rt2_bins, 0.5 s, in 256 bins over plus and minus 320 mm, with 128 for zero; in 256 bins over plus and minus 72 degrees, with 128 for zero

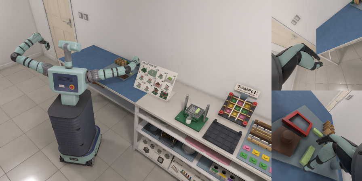R 583 -489 59, 0 0 -100, 72 69 0, 81, tips 12 -9 104, 20 87 105, 6 88 105. L 454 398 314, 0 0 -100, -100 9 0, 1, tips 13 -29 104, 13 -49 105, 6 -37 62. Base. Camera -1328 -775 1240, 79 9 -61, 13 -99 3

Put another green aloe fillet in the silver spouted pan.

0 128 128 120 128 128 128 0 128 128 128 128 128 128 128 128 128 128 128 128 128 128 128 252 128 128 128 128 128 128 128 128 128 128 128 128
